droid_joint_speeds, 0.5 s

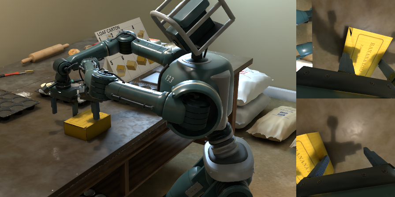R joints 101 38 -112 77 -78 77 -23, 555 -248 45, 2 0 -100, 86 -51 2, 104. L joints 99 -17 -99 61 107 -87 -44, 408 -160 77, -8 4 -100, 85 -51 -9, 0. Torso joints 297. Base. Camera 142 1537 851, 3 -93 -38, -100 -4 0

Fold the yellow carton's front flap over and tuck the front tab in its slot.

[0.02, -0.01, 0.02, -0.06, 0.02, 0.04, -0.05, 0.06, 0.05, 0.03, 0.04, 0.07, 0.00, 0.00, 0.04, 0.64, 0.000, 0.000, 0.000, 0.000]
